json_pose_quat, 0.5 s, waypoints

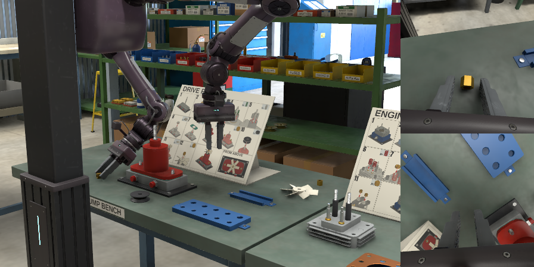R 285 -221 162, -1 0 -100, -83 56 1, 20. L 186 188 15, -73 25 -64, 32 95 0, 36. Base. Camera -908 -1270 574, 71 66 -23, 68 -74 -1
{"right": {"position": [0.285, -0.221, 0.162], "rotation": [0.002, 0.468, -0.884, -0.002], "gripper": 0.020}, "left": {"position": [0.186, 0.188, 0.015], "rotation": [0.420, -0.147, -0.893, -0.071], "gripper": 0.036}, "base": [0.000, 0.000, 0.000]}

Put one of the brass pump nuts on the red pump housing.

{"right": {"position": [0.286, -0.221, 0.163], "rotation": [0.005, 0.469, -0.883, 0.000]}, "left": {"position": [0.186, 0.188, 0.017], "gripper": 0.013}, "base": [0.001, 0.000, 0.000]}
